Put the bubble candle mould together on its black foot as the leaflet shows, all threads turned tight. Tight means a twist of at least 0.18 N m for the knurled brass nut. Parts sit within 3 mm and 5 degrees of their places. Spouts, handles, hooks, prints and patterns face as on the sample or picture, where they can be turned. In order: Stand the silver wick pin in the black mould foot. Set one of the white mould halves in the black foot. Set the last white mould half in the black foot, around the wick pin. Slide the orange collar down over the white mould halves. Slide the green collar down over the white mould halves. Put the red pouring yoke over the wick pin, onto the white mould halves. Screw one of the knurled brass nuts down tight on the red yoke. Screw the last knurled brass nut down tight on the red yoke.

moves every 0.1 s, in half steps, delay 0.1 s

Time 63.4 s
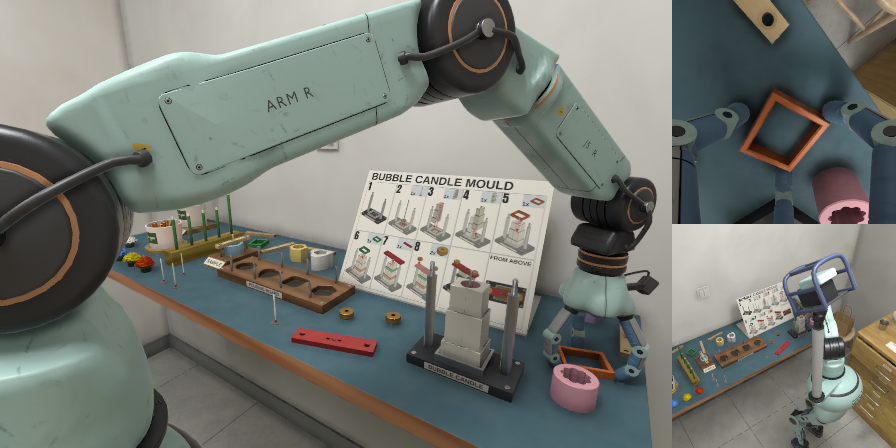C515 R596590379501600500466501406075t500458647i540523647m457525646e526482351

Rt500506500i496497500
R500502500500500502500t500506500i495497500
Rt500506500
Rt500502499
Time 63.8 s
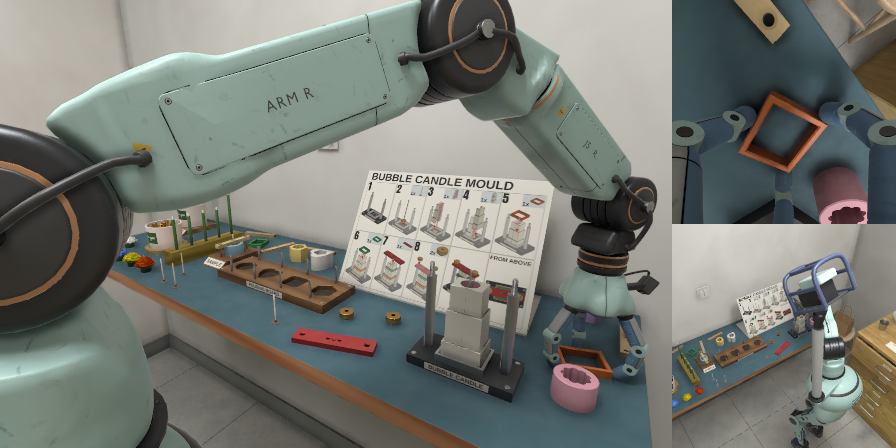C515 R596590379501600500466501406069t500465647i537521647m456525646e526482351

Rt500506498i494497499m507496500
Rt500514495i484491495m519490497
Rt500521492i473485490m529484492
R498498500t500521492i471484489m530483491
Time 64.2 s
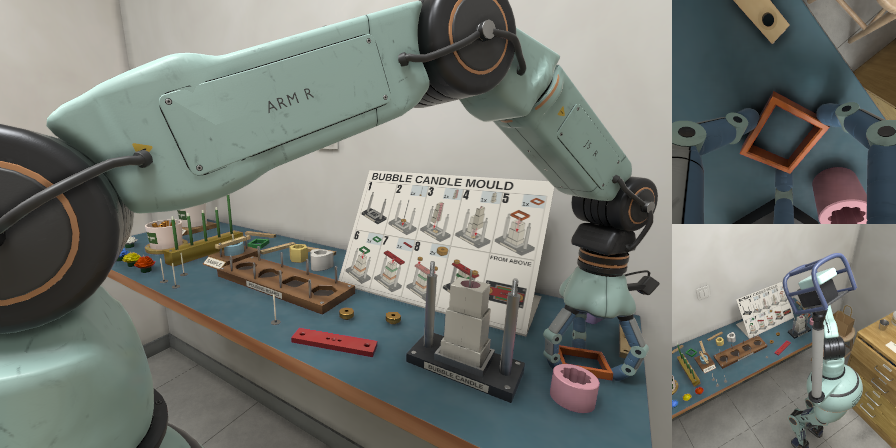C515 R596590379500600500466500406064t500468646i535520646m459524646e526482351

R500482500
R500462500502498500500
R491444505502486500500
R479436511500470500500i472486490
